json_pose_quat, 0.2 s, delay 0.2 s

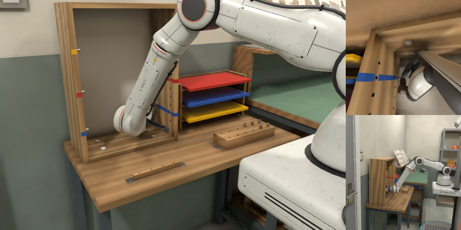R 819 56 111, 63 -71 31, 53 11 -84, 0, tips 25 53 154, 26 79 157, 9 62 99, -14 58 87, -30 56 79. Base. Camera -181 561 480, 80 -49 -35, -52 -85 0
{"arm": {"position": [0.819, 0.056, 0.111], "rotation": [0.461, -0.070, 0.584, -0.665], "gripper": 0.000, "thumb": [0.025, 0.053, 0.154], "index": [0.026, 0.079, 0.157], "middle": [0.009, 0.062, 0.099], "ring": [-0.014, 0.058, 0.087], "little": [-0.030, 0.056, 0.079]}, "base": [0.000, 0.000, 0.000]}

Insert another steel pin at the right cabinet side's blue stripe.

{"arm": {"position": [0.819, 0.046, 0.111], "thumb": [0.025, 0.059, 0.152], "index": [0.026, 0.074, 0.154], "middle": [0.009, 0.062, 0.093], "ring": [-0.014, 0.060, 0.081], "little": [-0.030, 0.058, 0.074]}}
